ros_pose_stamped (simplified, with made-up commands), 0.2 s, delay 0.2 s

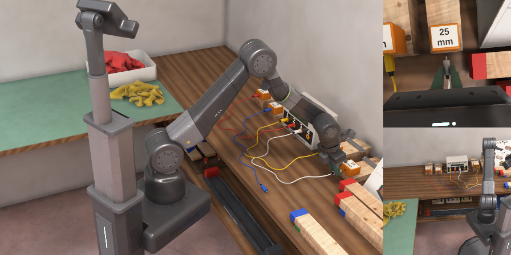R 573 -392 871, 31 -14 -94, -41 -91 0, 14. Base. Camera -846 -958 1944, 63 57 -52, 67 -74 0
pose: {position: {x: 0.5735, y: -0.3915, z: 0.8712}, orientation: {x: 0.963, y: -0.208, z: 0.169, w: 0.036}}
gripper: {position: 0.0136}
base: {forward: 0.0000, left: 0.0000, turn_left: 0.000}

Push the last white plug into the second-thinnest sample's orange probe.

pose: {position: {x: 0.5873, y: -0.3990, z: 0.8704}, orientation: {x: 0.964, y: -0.203, z: 0.169, w: 0.035}}
gripper: {position: 0.0000}
base: {forward: -0.0001, left: 0.0000, turn_left: 0.000}
